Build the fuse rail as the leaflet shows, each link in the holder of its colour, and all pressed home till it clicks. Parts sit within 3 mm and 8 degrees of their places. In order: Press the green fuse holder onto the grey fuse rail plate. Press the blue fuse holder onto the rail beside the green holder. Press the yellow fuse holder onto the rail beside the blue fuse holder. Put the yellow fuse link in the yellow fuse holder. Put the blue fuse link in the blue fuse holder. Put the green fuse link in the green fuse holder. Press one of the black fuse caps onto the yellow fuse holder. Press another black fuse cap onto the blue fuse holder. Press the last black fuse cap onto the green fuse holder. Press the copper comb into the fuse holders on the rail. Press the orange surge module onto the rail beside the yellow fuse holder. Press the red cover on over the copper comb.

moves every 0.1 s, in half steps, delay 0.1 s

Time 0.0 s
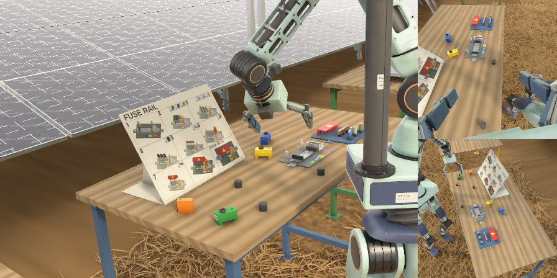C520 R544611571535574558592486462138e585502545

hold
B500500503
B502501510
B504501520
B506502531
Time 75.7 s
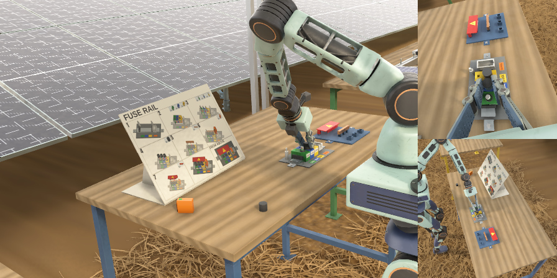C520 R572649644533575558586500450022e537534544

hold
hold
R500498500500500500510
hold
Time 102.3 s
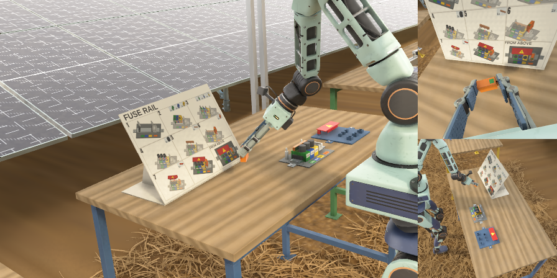C520 R521635607435573521529499596047e566509549

R573496565501570498500
R575496564501572498500
R573496562501572498500
R573498565501572498500
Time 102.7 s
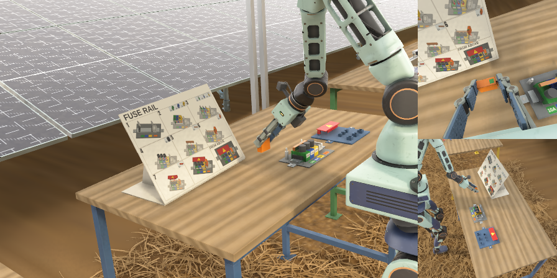C520 R537634621454573551574499568047e566507544

R571498565503570500500
R572498567503570500500
R572498567501572498500
R572500564501572498500
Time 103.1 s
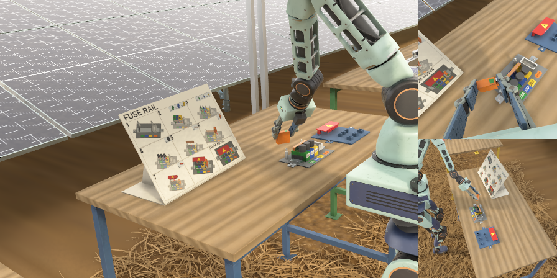C520 R554634635487573567598499520047e557511539

R570502563503570500500
R569506564503570500500
R569510561501568498500
R561516552501558498500
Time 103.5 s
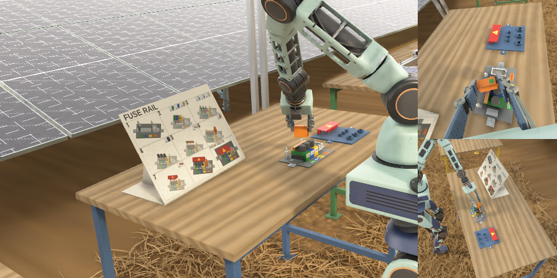C520 R570635648523573564594500467047e543524540

R546520541503544500500
R529522525503526500500
R513522510501512498500
R503514502
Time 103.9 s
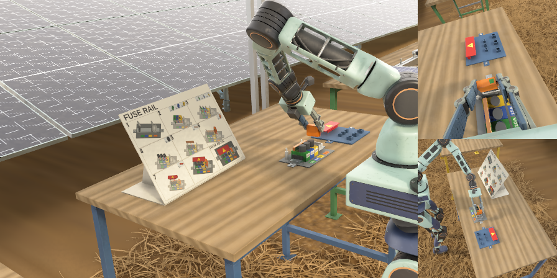C520 R581639657544573553577499436047e535539549

R502504501500500500500
hold
hold
R498508499
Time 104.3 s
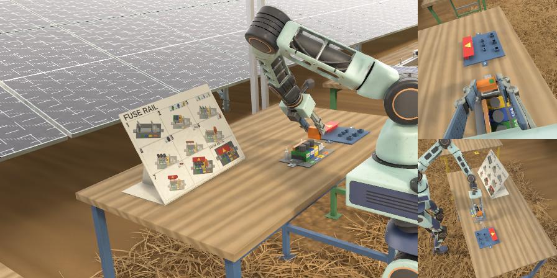C520 R581641657545572552576499435047e535541550

R498516499
R499520502
R499524502
R500526500
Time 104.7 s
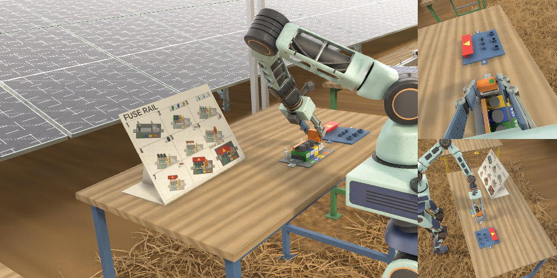C520 R581643657545572552576499435047e534543551

R500526500
R502526501
R505528504
R505526504
